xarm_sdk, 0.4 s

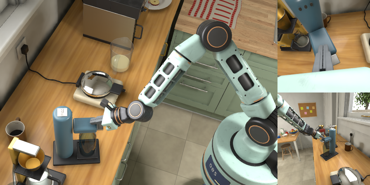R 607 -349 235, 67 -47 -57, -58 -82 0, 0. Camera 947 375 1469, -38 -49 -78, -87 47 13
arm.set_servo_cartesian([606.7, -348.9, 234.5, 179.8, -55.0, -35.1])
arm.set_gripper_position(0)

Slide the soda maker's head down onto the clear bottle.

arm.set_servo_cartesian([589.7, -337.4, 268.0, 180.1, -54.3, -35.4])
arm.set_gripper_position(425)
